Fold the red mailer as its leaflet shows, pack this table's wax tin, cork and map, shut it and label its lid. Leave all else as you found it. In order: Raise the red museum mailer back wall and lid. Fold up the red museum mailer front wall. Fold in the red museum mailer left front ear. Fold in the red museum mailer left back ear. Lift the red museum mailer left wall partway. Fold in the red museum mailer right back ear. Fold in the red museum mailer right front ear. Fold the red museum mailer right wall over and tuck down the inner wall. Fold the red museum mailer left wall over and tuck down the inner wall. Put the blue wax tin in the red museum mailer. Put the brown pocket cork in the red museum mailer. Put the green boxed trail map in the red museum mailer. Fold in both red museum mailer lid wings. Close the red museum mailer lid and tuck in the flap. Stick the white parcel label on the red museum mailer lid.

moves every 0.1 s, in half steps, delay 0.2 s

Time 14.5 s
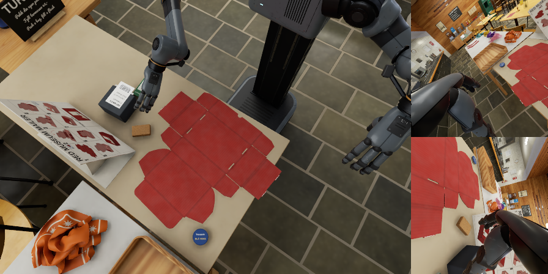C569 R434723370455589507482498402096t517487622i529606623m506607625r482607621e462682480 L596660296500600499560500580096t517513622i529394623m506393625r482393621e664673357

R532518495495544462500e514526477
R530516497498538467500e511522478
R526514496498532473500e511518482
R519510496499526479500
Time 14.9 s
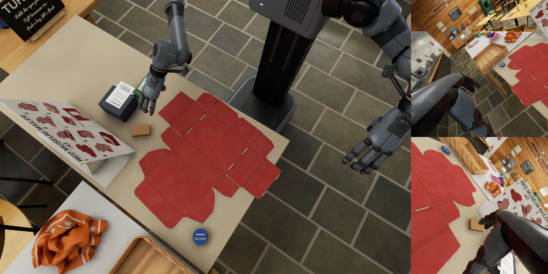C569 R442729369491599511447505415096t517487622i529606623m506607625r482607621e465688475 L596660296500600499560500580096t517513622i529394623m506393625r482393621e664673357

R515506497500518484500
R511504498498512489500
hold
R502500500
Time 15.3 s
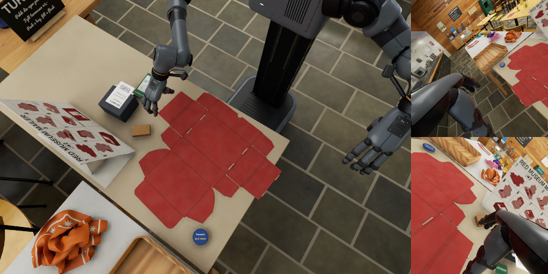C569 R447731369508599511435513426096t517487622i529606623m506607625r482607621e467691472 L596660296500600499560500580096t517513622i529394623m506393625r482393621e664673357

hold
hold
hold
R500504500 L468526494502502499500
R500510500 L435552486
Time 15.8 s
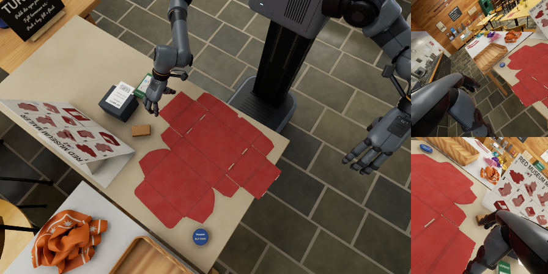C569 R448731369509599510434513426096t517487622i529606623m506607625r482607621e467691472 L596660296500600499560500580096t517513622i529394623m506393625r482393621e664673357

R498514500 L422564481502502499500
R498514500 L420564483503502497500
R500512500 L421564485502502499500
R500512500 L423564486502502499500
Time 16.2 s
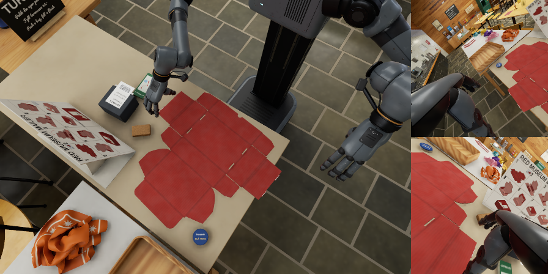C569 R447733368509599510434513426096t517487622i529606623m506607625r482607621e467692472 L581673293503600502561497579096t517513622i529394623m506393625r482393621e661670352

R500512500 L424564484502504499500
R500512500 L422562483502504499500
R500512500 L420564483
R500512500 L419564485502502500500
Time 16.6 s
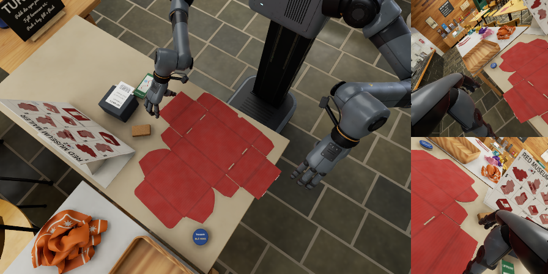C569 R447736368509599510434513426096t517487622i529606623m506607625r482607621e468692472 L565686290505600505563493577096t517513622i529394623m506393625r482393621e654669344

R500512500 L423564486502504499500
R500512500 L425566486502504499500
R498512500 L435576486502502499500
R498512500 L449584490502502499500
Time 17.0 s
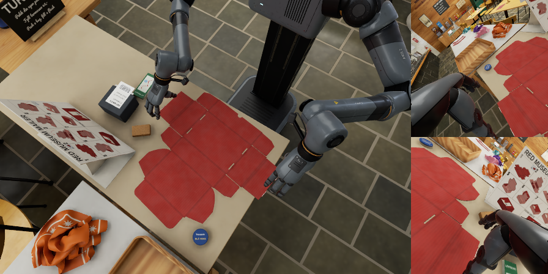C569 R447739368509599510434513426096t517487622i529606623m506607625r482607621e468693472 L549700286507600507564490576096t517513622i529394623m506393625r482393621e640675338

R500512500 L471592493
R502510500 L486598497502502499500
R502510500 L496600499502504499500
R502512500 L498600500502504499500
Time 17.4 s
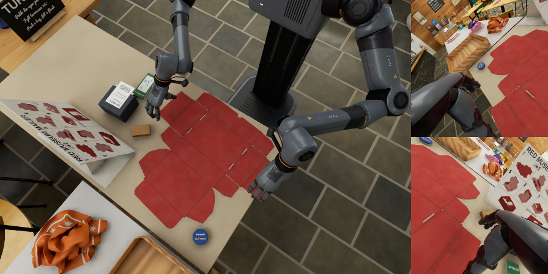C569 R447741368509599510434513426096t517487622i529606623m506607625r482607621e469694472 L541720284509599510565487575096t517513622i529394623m506393625r482393621e633682339

R500514500 L498602500
R500512500 L500594500
R500506500 L500558500
hold
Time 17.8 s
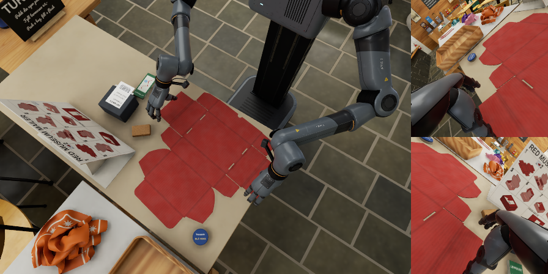C569 R447744368509599510434513426096t517487622i529606623m506607625r482607621e470695472 L541742284510599511566485573096t517513622i529394623m506393625r482393621e630688343

hold
hold
L500500500
R500502500 L502504500
